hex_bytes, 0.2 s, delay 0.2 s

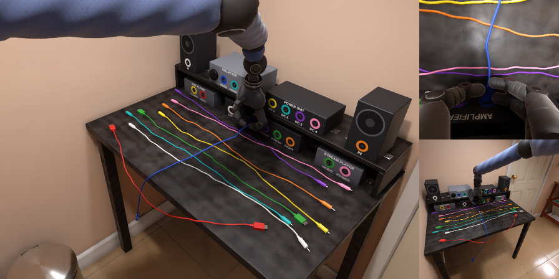R 151 741 1088, 0 99 11, -69 -9 72, 9, tips 0 -19 159, 15 8 161, -15 16 160. Base. Camera 775, 1 60 80, 100 -1 0

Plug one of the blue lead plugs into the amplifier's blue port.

800800800800800800FFF800800800800800800800800800800800800
